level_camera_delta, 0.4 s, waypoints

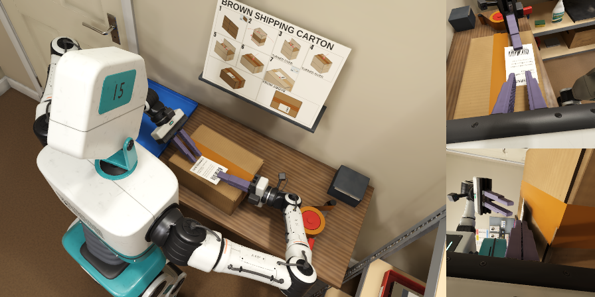R 98 1141 605, -88 14 45, 12 99 -8, 0. L 3 1117 666, 64 65 -41, -54 0 -84, 20. Base. Camera 1293, 8 84 53, 100 -9 0

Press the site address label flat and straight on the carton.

R500500500500500500499 L513528492500500500500 B500500500
